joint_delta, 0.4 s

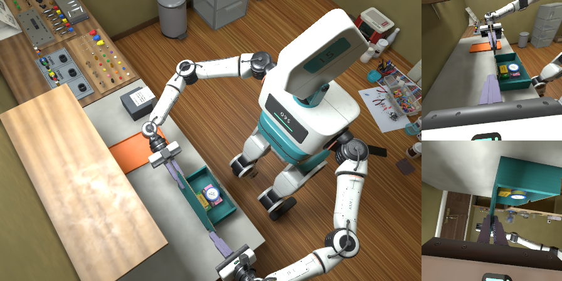R joints 70 43 -80 70 -28 60 -90, 554 -73 948, 2 95 -31, -100 2 0, 8. L joints 82 42 -85 56 -35 77 -87, 583 156 971, -2 -86 -50, -100 2 0, 0. Torso joints 332. Base. Camera 752 282 2120, -31 -34 -89, -80 60 4

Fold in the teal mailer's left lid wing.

R500500500500501501500492 L485567493662492413542500 B500500500
